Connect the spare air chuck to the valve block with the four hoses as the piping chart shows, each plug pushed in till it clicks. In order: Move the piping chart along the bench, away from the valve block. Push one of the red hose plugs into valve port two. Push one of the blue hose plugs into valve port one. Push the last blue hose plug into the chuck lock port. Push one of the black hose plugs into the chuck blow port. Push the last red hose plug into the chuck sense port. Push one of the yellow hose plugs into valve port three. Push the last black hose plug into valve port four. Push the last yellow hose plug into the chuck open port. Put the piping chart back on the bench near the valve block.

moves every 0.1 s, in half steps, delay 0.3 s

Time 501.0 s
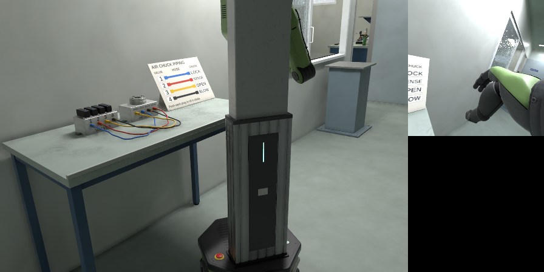C520 R561556749470582549506450587057t515511624i524583625m506583625r490540566e613566651

B512501559
B511501553
B509501546
R502500499 B507501539
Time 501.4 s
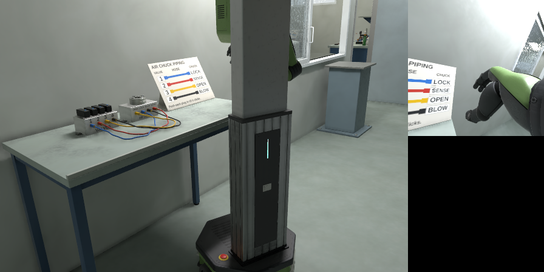C520 R531556755460582542488450586057t515511624i524583625m506583625r490540566e602565670

B506501530
R503498498 B505501522
B502501513
R503500501
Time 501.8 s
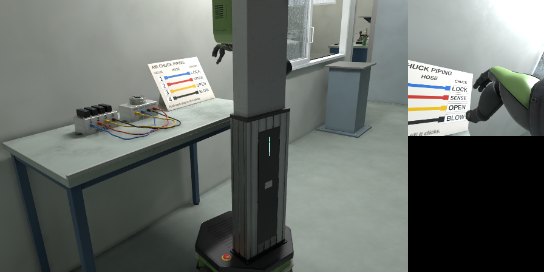C520 R511556756455582536476450583057t515511624i524583625m506583625r490540566e593565681

hold
hold
hold
hold
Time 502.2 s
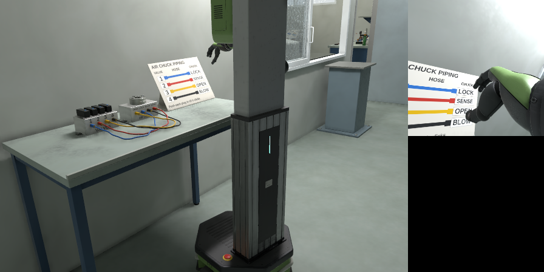C520 R505556755454582534473450582057t515511624i524583625m506583625r490540566e591565685

B500500500 E504500
E523498
E555495
E590492
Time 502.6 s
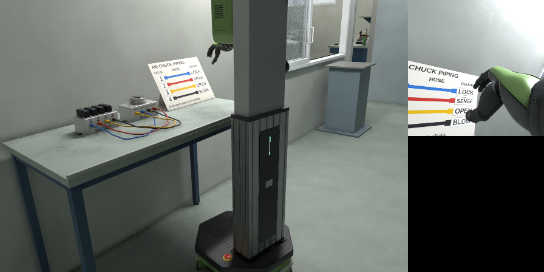C520 R505556755453582534473450582057t515511624i524583625m506583625r490540566e591565685

E621489
E639487
E644487
E634488
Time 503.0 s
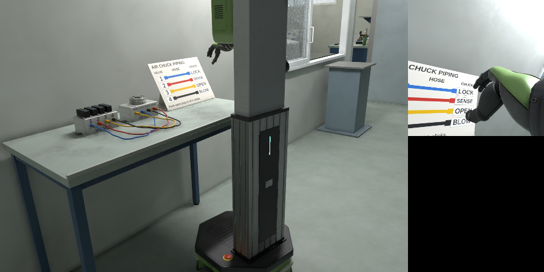C520 R506556755453582534473450582057t515511624i524583625m506583625r490540566e591565685

E610490
E575493
hold
hold
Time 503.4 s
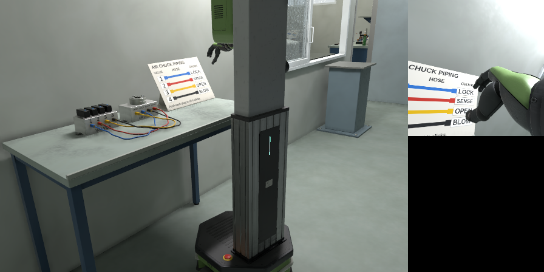C520 R506556755453582534473450582057t515511624i524583625m506583625r490540566e591565685

hold
hold
hold
hold
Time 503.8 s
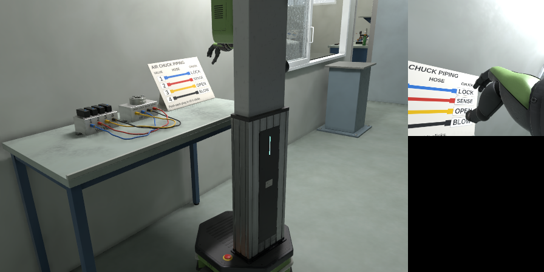C520 R506556755453582534473450582057t515511624i524583625m506583625r490540566e591565685

R496498503
R477494510497502496500
R451488520493504492500
R421482531485502485500
R403478540478498482500
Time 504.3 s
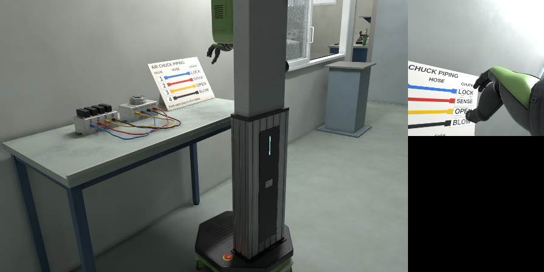C520 R505556755454582534473450582057t515511624i524583625m506583625r490540566e591565685

R399476542473492479500
R409476541472488476500
R418476536474486477500
R422476534475486478500
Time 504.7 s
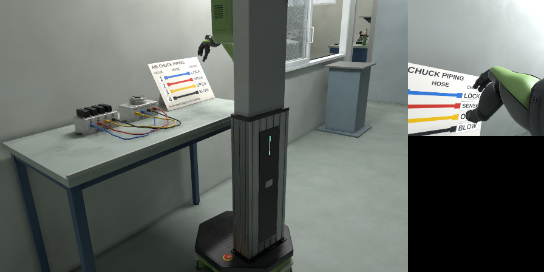C520 R489553762463590524469463588057t515511624i524583625m506583625r490540566e561569690

R424480533476484476500
R425480531479482476500
R431482529482480475500
R433482528483478476500
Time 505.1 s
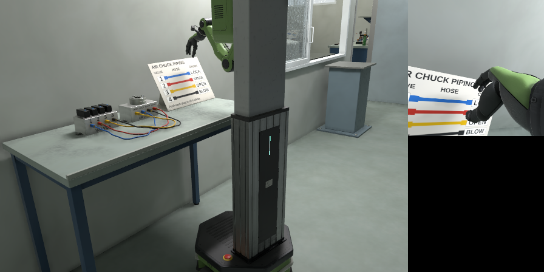C520 R472549768477597503456487589057t515511624i524583625m506583625r490540566e533558705

R436484528485476477500
R436484528487476477500
R440486525490474479500
R442490524494474481500
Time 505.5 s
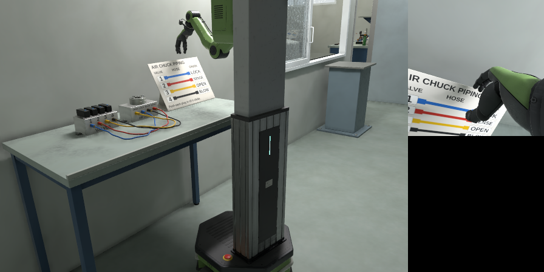C520 R459545774496599487442508581057t515511624i524583625m506583625r490540566e517542717

R448498522498476486500
R453508521501480489500
R468526513501486494500
R485536508502490496500
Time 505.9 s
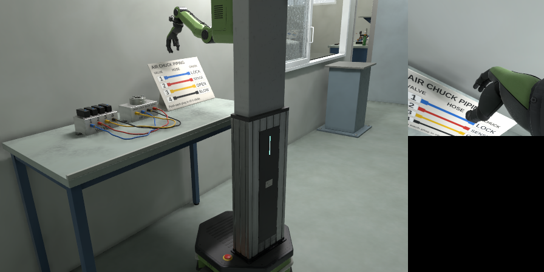C520 R447542779514597482431523568057t515511624i524583625m506583625r490540566e506521724

R496530503
R499512502
hold
hold
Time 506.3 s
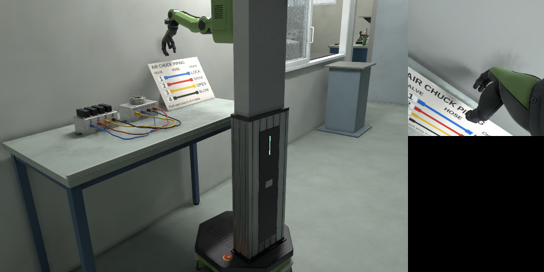C520 R442547781521596484425527561057t515511624i524583625m506583625r490540566e502509726

R505526496t500502500i500498500m500497500
R508550493t500508500i500496500m500496500
R512560490498500499500t500503500i500497500m500497500
R511552492t500507500i500492500m500492500
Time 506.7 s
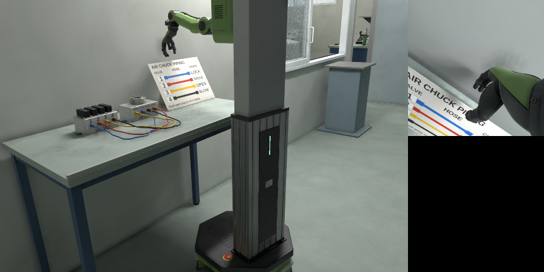C520 R442548781520597484425526561057t515511624i524583625m506583625r490540566e503510726

R511544492t500504500i500495500m500490500
R508534493i500495500m500495500
R505518496t500503500i500495500m500496500
Rt500504500
